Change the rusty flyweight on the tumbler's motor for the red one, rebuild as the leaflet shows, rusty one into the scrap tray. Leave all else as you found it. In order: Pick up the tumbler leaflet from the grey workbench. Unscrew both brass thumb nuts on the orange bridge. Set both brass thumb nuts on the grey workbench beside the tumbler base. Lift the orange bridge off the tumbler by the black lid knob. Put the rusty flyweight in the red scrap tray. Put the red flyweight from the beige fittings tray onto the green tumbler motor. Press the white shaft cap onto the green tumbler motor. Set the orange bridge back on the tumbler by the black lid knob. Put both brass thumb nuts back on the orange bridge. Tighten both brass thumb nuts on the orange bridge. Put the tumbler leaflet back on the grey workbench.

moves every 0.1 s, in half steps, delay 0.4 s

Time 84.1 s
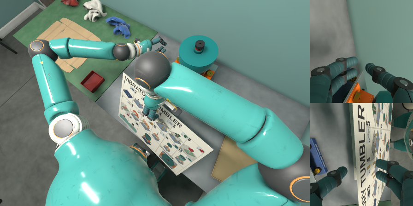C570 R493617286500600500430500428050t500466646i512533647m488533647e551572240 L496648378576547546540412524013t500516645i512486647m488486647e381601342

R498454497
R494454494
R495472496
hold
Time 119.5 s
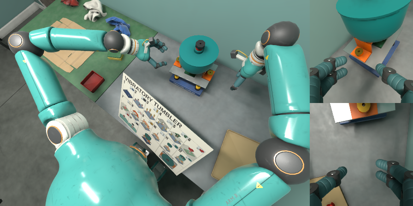C570 R573636315500600500565500576050t500466646i512533647m488533647e560588243 L497635353574565517503523403050t500534646i512467647m488467647e380586336

B507532479
B507533478
B507532479
B507529481
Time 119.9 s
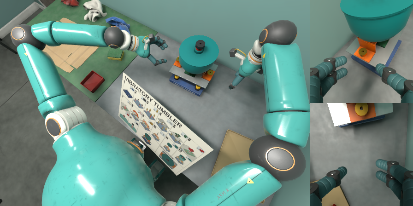C570 R572636317500600500568500573050t500466646i512533647m488533647e556588244 L497635358574565514499523403050t500534646i512467647m488467647e380586344

B506524484
B504518488
B502511492
hold
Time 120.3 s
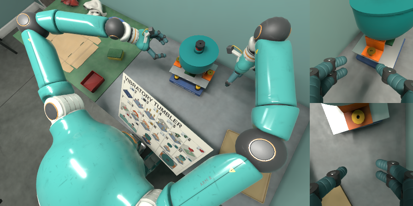C570 R569636320500600500573500568050t500466646i512533647m488533647e549588248 L498635365575565510493523403050t500534646i512467647m488467647e380586359

hold
hold
hold
hold
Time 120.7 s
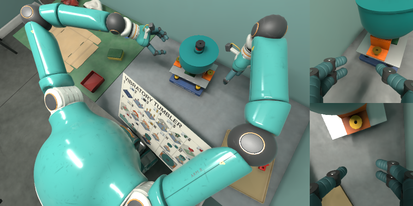C570 R568636321500600499575500566050t500466646i512533647m488533647e546588251 L498635369576565507489523403050t500534646i512467647m488467647e380586368

hold
hold
R498502501503500500500 L502500499
R490508506517500507500 L508506493
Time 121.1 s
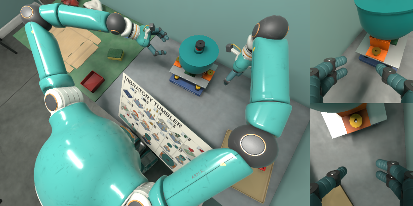C570 R568636321500600500575500566050t500466646i512533647m488533647e546588251 L498635369576565507489523403050t500534646i512467647m488467647e380586368

R479514513533500516500 L514514485
R475518514550500523500 L523522475e529504509
R472518514561500527500 L530528468
R469520514566500530500 L535532467
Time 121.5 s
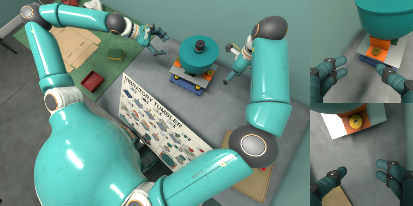C570 R568637321499600502575499566050t500466646i512533647m488533647e546588250 L499635369576565507490523403050t500534646i512467647m488467647e380586368

R469520516563500530500 L533528468
R472520517555502526500 L527524473
R473518515545502521500e515544444 L518518481
R484510509526500512500e507526472 L509508489
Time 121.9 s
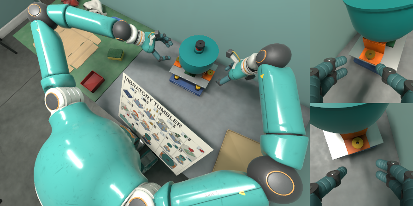C570 R562640325483591538576487564050t500466646i512533647m488533647e555593233 L504640363575565507489523403050t500534646i512467647m488467647e386587370

hold
hold
hold
R495510510501504502500t500504500i500496500m500495500 L510506505500504503500t500496500i500504500m500505500
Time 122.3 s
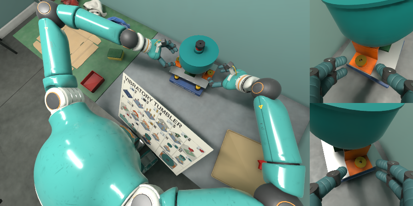C570 R556644329470567568580478556050t500466646i512533647m488533647e561605217 L509645358576565507489523403050t500534646i512467647m488467647e395586371

R490518519501508502500t500512500i500488500m500487500 L519514507500508503500t500488500i500512500m500512500
R489522521500508500500t500512500i500488500m500487500 L524516509500508500500t500488500i500512500m500513500
R490520519502506499500t500513500i500488500m500487500 L521514506500506500500t500488500i500512500m500513500
R490518519t500502499i500499500m500497499 L518514503500504500500t500498499i500502499m500502499
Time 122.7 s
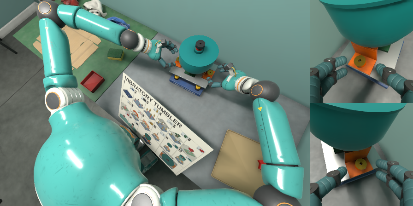C570 R556644330470566569580477556050t500466646i512533647m488533647e561606216 L509645358575565507489523403050t500534646i512467647m488468647e395587371

R495516515t500506498i500496499m500495498 L515514502t500494498i500505498m500505498
R498508510t500506498i500496499m500496498 L508508501t500498500i500502500m500501500
Ri500495499m500495499 Lt500495500i500503500m500504500
Rt500507498i500496499m500495499 Lt500492498i500505499m500508498
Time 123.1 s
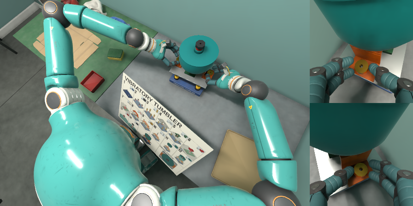C570 R553648334473565571582477552023t500480646i512520647m488519647e561607218 L514648359575566503484522404023t500520646i512480647m488482647e400587372

Rt500507498i500497499m500494498 Lt500490496i500507498m500511497
Rt500508498i500497499m500493498
Rt500509497i500497499m500492498 Lt500491497i500504499m500511497
R503500503500496500500t500510497 L504500502500496500500m500512496
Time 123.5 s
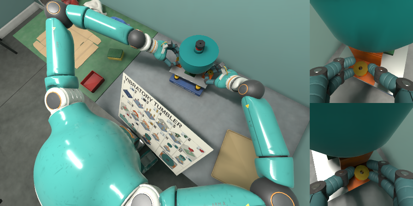C570 R553650335474565571582477552019t500481645i512516646m488518646e561608220 L515650359575566503483523404020t500519645i512483646m488481647e402588372

R503498503500492500500t500509497 L504498502500492500500
R503494503500490500500 L503494500500488500500
R503492503500488500500 L503492500500488500500
R503490503500490500500m500492497 L503490500500490500500
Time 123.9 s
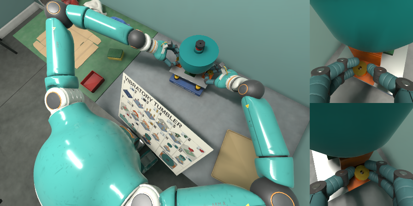C570 R553650335473565571582477552017t500481645i512513645m488518646e561608220 L515650359575566503484523404015t500517645i512489644m488482647e402588372

R503486503502494499500 L501490502500492500500
R503484503 L501490502
R501486502t500510497i500498500m500491498 L500492500
R503492500 L500494500
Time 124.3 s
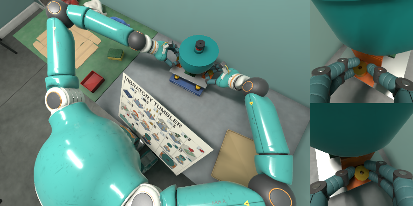C570 R553649335468566568578477558017t500481645i512512644m488517646e561610221 L516649359574566508491523403015t500517645i512490644m488482647e403588372

R502496496t500508497i500500501m500492497 L497496500
R508498482t500503499i500503501m500492497 L480498499e477494499
R516502464t500502500i500504501m500493498 L461502495e462500499
R526520451m500493498 L445520498500502500500e449514502
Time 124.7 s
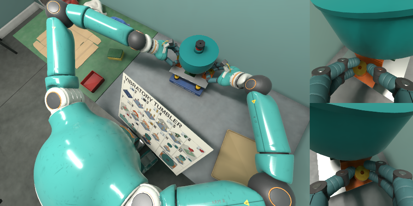C570 R553647336467565568577477559015t500483645i512512644m488518647e561609222 L516647359574566510494523403014t500517645i512490644m488482647e403587372

R532542448500502500500t500503499 L442544503e444524506
R529566464t500504498m500494498 L455566513500504500500e464532508
R524582482498504501500 L473582518500506500500e485538510
R519588491498506501500 L484586522500506500500e499540511
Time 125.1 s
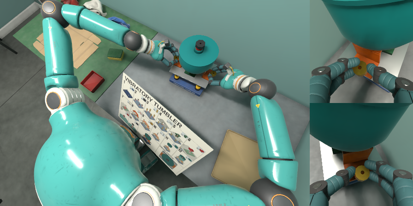C570 R555647331467565568577477559018t500482645i512514645m488518647e562609219 L510647358574566510493523403014t500517645i512490644m488482647e399587371

R516584491500506500500 L487582519499504498500e502540511
R510568494 L491568511
R506554498 L494554505500502500500
R504538499 L498538504
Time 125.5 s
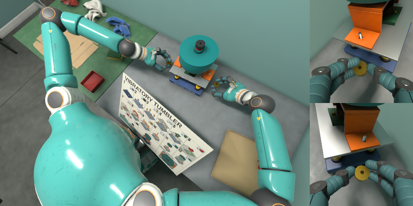C570 R561662324468565569579477558018t500481645i512515646m488518647e562615212 L502662361575566508490523403014t500517645i512490644m488482647e391593373

R502528499 L500526503
R500514500 L500512500
Rt500504499
Rt500505499i500499500m500493498 L500502500
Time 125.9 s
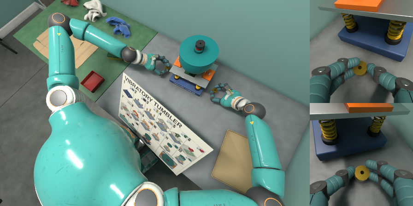C570 R563676323470565569580477556018t500481645i512515646m488518647e563622211 L500676364575566506488523403014t500517645i512490644m488482647e392601375

Rt500506498i500498499m500492497
Rt500505499m500493498 Lt500494498m500510497
R500506500t500501500i500501500m500498500 Lt500498499m500503499
Rt500499500i500502501m500501500 Lt500501500i500499500m500499500
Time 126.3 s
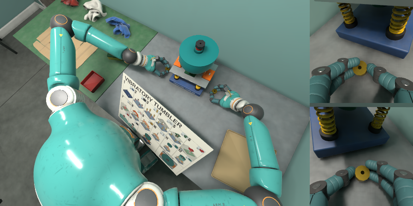C570 R563678323470565570580477556018t500482645i512515646m488518647e562624212 L500678364575566507488523403014t500517645i512490644m488482647e392603376

Rt500497500i500504501m500502500 L501500502t500502500i500498500m500498500
R502504499t500496500i500505500m500503499e500492500 L498498501t500503500i500496500m500497500
R503500495t500494500i500505500m500504499 L489488499t500505500i500495500m500496500
R504494489t500484501i500514501m500511500 L475474496t500513501i500484502m500489500
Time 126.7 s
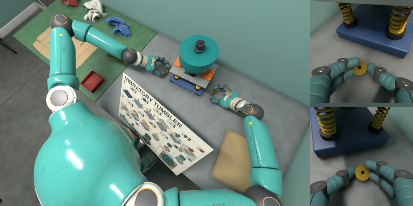C570 R563678323470565570580477556017t500482645i512514645m488519647e562624212 L500678364575566506488523403015t500517645i512490644m488481647e392603376

R505486482t500473501i500521501m500518500 L461450492497496505500t500520500i500476502m500482499
R508480479t500470499i500521500m500518500 L458428486492492509500t500520501i500476502m500482500
R511472477t500484500i500514500 L469408477488488513500t500513500i500483501
R512464474t500498500 L485396468488484516500m500494500e484448479
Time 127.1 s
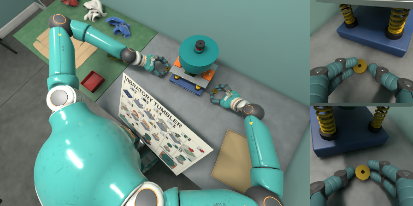C570 R564677322470565570580477556026t500479644i512520646m488523646e563623212 L498676363575566506488523403024t500522645i512485644m488477647e391603375

R511452477t500505501 L501390462486484518500e508444482
R508442479 L514388461485484519500e531446486
R505438488 L526390466486482520500e549452492
R503436495 L535392470487480519500e567460494
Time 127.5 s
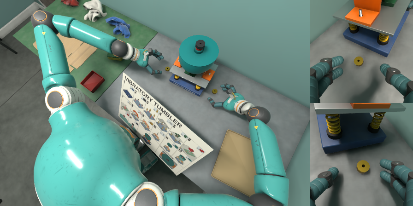C570 R566673317470565569580477556074t500451645i512541646m488542646e562621207 L491660360570571507494516401067t500543646i512460647m488459647e381594371

R500438503 L544394472487478519500e581462493
R498434507 L551394474487478519500e593458485
R495438510 L560398477489478521500e602454474
R493440514 L565402483489476521500e613462468
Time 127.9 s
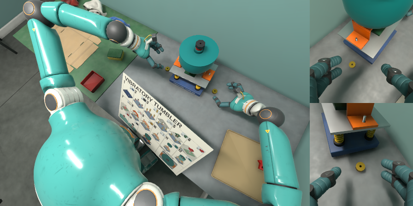C570 R567660314470565570580477556070t500455646i512542647m488543646e562615203 L494636352558581508506506400069t500544646i512458647m488457647e387583368

R493450517 L572410488490474519500
R493462517 L575420495490474519500
R495472512 L572438500495476518500
R498482507 L565458504496478517500
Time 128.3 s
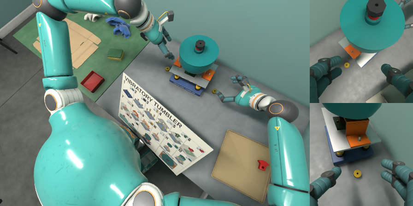C570 R566646315470565570580477556070t500456646i512542647m488543646e562609203 L505613347544589509522499402069t500544646i512458647m488457647e406574365

R498488504 L560468508496480514500
R498490504 L558484508496480514500
L553512509496478514500
L543532510498480513500
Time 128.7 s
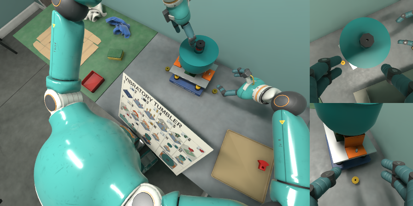C570 R565638318470565569580477556070t500456646i512542647m488543646e561606206 L520598346529595509539497408069t500544646i512458647m488457647e431567353

L522536507500488506500
L505528503501496502500
hold
hold
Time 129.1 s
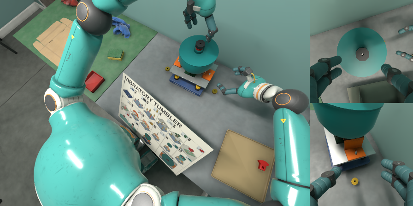C570 R565637319470565570580477556070t500456646i512542647m488543646e561606207 L532598347516598509553499415069t500544646i512458647m488457647e451568338

hold
hold
L503516500t500495500i500505500m500505500
L504534502499498498500
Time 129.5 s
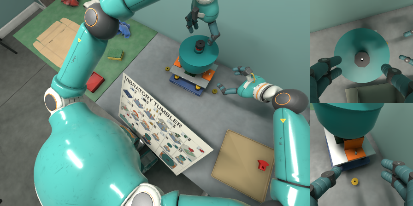C570 R565637319470565570580477556070t500456646i512542647m488543646e561606207 L533602348514599510555500417069t500544646i512458647m488457647e456572337

L505542503t500495500i500505500m500505500
L504540502t500495500i500505500m500505500
L503536500t500495500i500505500m500505500
L500528500t500495500i500505500m500505500
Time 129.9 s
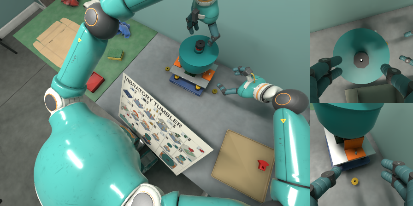C570 R565637319470565570580477556070t500456646i512542647m488543646e561606207 L534605347514599510556500417065t500542646i512460647m488459647e455572337

L500514500t500495500i500505500m500505500
L500504500t500495500i500506500m500506500
Lt500495500i500506500m500506500
Lt500495500i500506500m500506500
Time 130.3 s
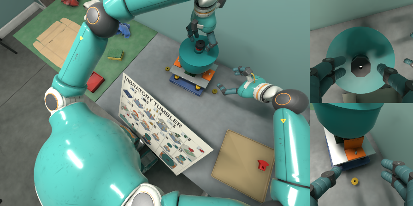C570 R565637319470565570580477556070t500456646i512542647m488543646e561606207 L534613348514599509556500417053t500536646i512465647m488465647e454575342

Lt500495500i500506500m500506500
Lt500494500i500506500m500506500
Lt500494500i500506500m500506500
Lt500494500i500506500m500501500
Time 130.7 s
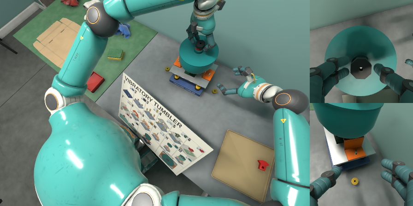C570 R565637319470565570580477556070t500456646i512542647m488543646e561606207 L534614348514599509556500417041t500530646i512472647m488472647e454575343

Lt500491497i500507498m500508498
Lt500474488i500520492m500521492
Lt500461476i500532484m500534484
Lt500458473i500535482m500536482
Lt500458473i500535482m500537482
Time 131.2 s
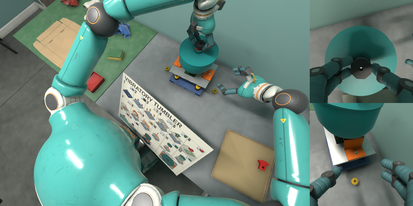C570 R565637319470565570580477556070t500456646i512542647m488543646e561606207 L534614348514599509556500417030t500524646i512478648m488476647e454575343

hold
hold
hold
L498496501
L500492500
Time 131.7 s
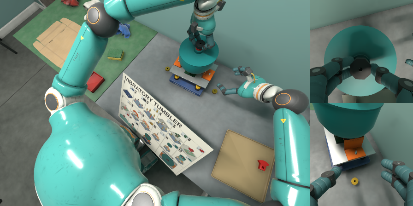C570 R565637319470565570580477556070t500456646i512542647m488543646e561606207 L534614348514599509556500417026t500521645i512479646m488478646e454575343

L500486500
L499482498
L499476498
L499476498
L499470498
L499466498
L496460498502502499500
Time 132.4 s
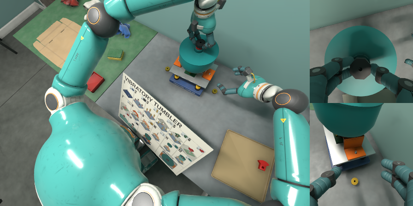C570 R565637319470565570580477556070t500456646i512542647m488543646e561606207 L534613348514599509556500417026t500521645i512479646m488478646e454575342

L490456501502504499500
L464462508500508500500
L435472514500516500500
L417484520500520500500e412478564
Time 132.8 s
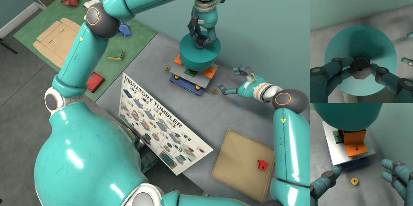C570 R565637319470565570580477556070t500456646i512542647m488543646e561606207 L534608348514599509556499417026t500521645i512479646m488478646e455573339

L411492520500522500500e407486561
L411496520500524500500e410494555
L411496520498524501500e413502550
L412494518498522501500e418504540
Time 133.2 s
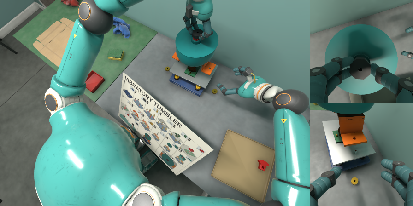C570 R565637319470565570580477556070t500456646i512542647m488543646e561606207 L528601349515598509550500414026t500521644i512479646m488478647e448570343

L412496518498522501500e417510536
L412498518500522500500e419514532
L414500520500524500500e417516527
L417514520500522503500e422522523
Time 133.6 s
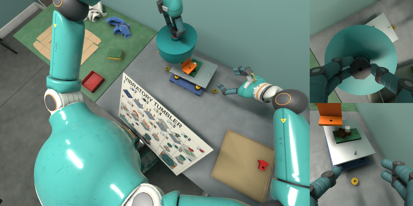C570 R565637319470565570580477556070t500456646i512542647m488543646e561606207 L508600354517598506535500406026t500521644i512479646m488478647e428568356

L422528518500520503500e423528522
L440552513498516501500e432534520
L461568507500510500500e447532515
L480582504500506500500t500460475
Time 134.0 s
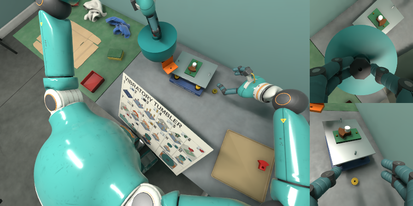C570 R565637319470565570580477556070t500456646i512542647m488543646e561606207 L490601358518598503518500402026t500521644i512479646m488478647e410571363

L493582501
L499578498
L500570500
L500554500
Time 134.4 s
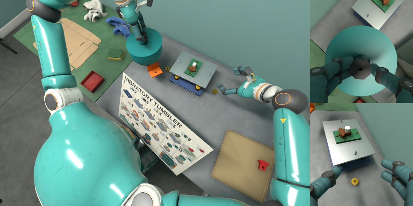C570 R565637319470565570580477556070t500456646i512542647m488543646e561606207 L476612361517598501507500400026t500521644i512479646m488478647e396578367

L499538498
L499524498
L500518500e497500500
L500516500e499498498
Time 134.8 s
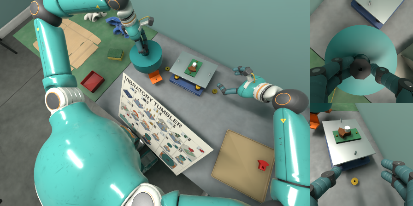C570 R565637319470565570580477556070t500456646i512542647m488543646e561606207 L476630361518598501505500400026t500521645i512479646m488478647e392584370

L500514497
L499506498
hold
hold
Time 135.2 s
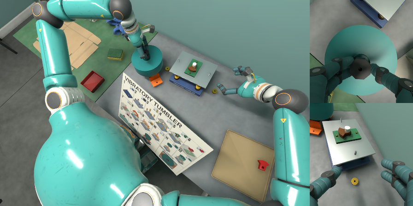C570 R565637319470565570580477556070t500456646i512542647m488543646e561606207 L475638361517598501506500400026t500521645i512479646m488478647e391586371

R476504503 L500504500t500468483i500528488m500529488
R450510507504500505500 Lt500488496i500510497m500511497
R437514507523504520500e501520467 Lt500501500i500499500m500499500
R436518509540506537500 L500502500t500502500i500498500m500498500
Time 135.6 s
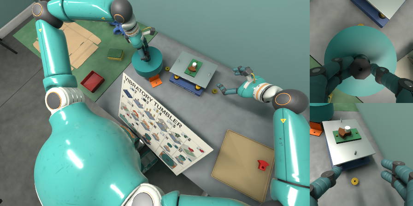C570 R565637319470565570580477556070t500456646i512542647m488543646e561606207 L476639361518598501505500400026t500521645i512479646m488478646e391587371

R442520516544504541500 L499488498t500502500i500497500m500497500
R454522530539504538500e503600495 L500470500t500503500i500496500m500497500
R467518535524502524500e501586510 L504440499498500501500t500507500i500493500m500495500
R480514528511500509500e500554521 L514422495500500503500t500505501
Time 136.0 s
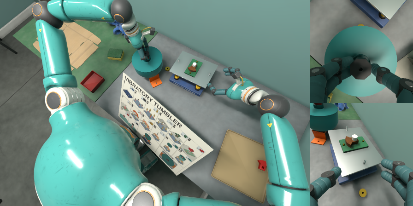C570 R554639321465554577583479552070t500456646i512543647m488543646e561607204 L476639361518598501505500400030t500524645i512478647m488476647e391587371

R492506518e500524516 L545420487500500506500i500497500
L575434479499500508500m500499500
L599454474499502508500t500501500
L610476470501502507500
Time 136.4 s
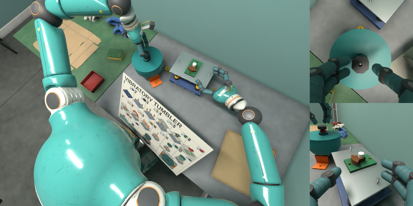C570 R545642327458527587587486547070t500456646i512543647m488543646e562625201 L476630361517598500505500400040t500529645i512472647m488471647e392585370

L611492469501502507500e624482460
L612502470501500507500e624490450
L612510470501500507500e623502443
L610522470501502507500e620516437
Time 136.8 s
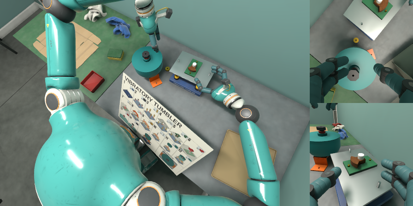C570 R545643328458526587587486547070t500456646i512543647m488543646e562628203 L493618356512599500505499400044t500531646i512470647m488470647e411578367

R500500500 L604538473501502507500
L591556476500500506500
L563564484500500503500
L534562494501500502500
